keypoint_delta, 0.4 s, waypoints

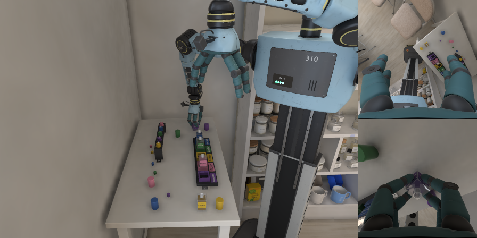R 69 691 1272, 0 100 0, 48 0 88, 12, tips 19 -14 130, 19 14 130, -19 14 130, -19 -14 130. L 90 198 560, 0 100 0, -77 0 64, 112, tips 19 66 131, 19 -66 131, -19 -66 131, -19 66 131. Base. Camera 741, -2 46 89, 100 4 0

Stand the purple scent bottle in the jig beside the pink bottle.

R492455482507500510496500489t500515493i500476487m500476488r500524488 L500500500499500500499501500
